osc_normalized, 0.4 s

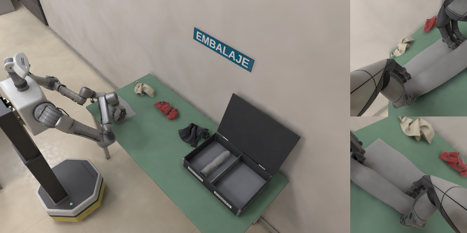R 549 -107 37, -42 2 -91, 90 -7 -43, 56, tips 13 15 134, 25 87 135, 7 87 135, -11 87 132. L 562 84 30, 9 0 -100, -99 7 -9, 32, tips 14 -24 135, 25 -73 136, 6 -72 136, -11 -64 131. Base. Camera -89 -1423 1603, 47 47 -75, 73 -69 2

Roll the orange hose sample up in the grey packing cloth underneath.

[0.016, 0.003, -0.013, -0.004, -0.229, -0.001, -0.08, 0.000, 0.000, 0.000, 0.000, 0.000, 0.000, 0.000, 0.000, 0.000, 0.000, 0.000, 0.000, 0.024, -0.002, 0.011, 0.021, 0.244, -0.001, 0.67, 0.000, 0.000, 0.000, 0.000, 0.000, 0.000, 0.000, 0.000, 0.000, 0.000, 0.000, 0.000, 0.000, 0.000, 0.000]
